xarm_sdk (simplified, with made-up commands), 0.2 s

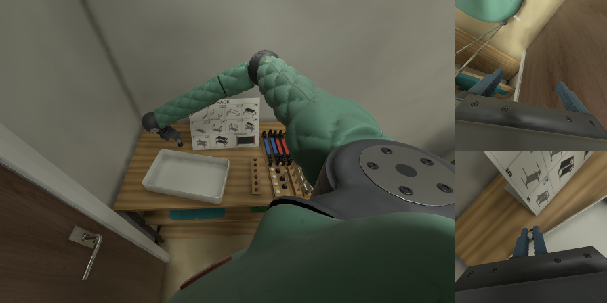R 811 -255 969, 17 -47 -86, -94 -34 0, 11. L 155 299 696, 49 -6 -87, 21 98 5, 110. Base. Head -38 50. Camera 118 -47 1652, 50 -40 -77, -62 -79 0
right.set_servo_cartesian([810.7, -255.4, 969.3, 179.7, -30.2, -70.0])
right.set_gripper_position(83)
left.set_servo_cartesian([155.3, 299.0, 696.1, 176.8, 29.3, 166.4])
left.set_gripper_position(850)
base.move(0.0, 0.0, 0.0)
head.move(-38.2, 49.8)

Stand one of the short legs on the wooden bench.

right.set_servo_cartesian([860.2, -228.9, 964.9, 179.8, -30.0, -62.6])
right.set_gripper_position(3)
left.set_servo_cartesian([155.2, 299.1, 696.5, 176.7, 29.3, 166.3])
base.move(0.0, -0.1, 0.0)
head.move(-38.1, 49.8)
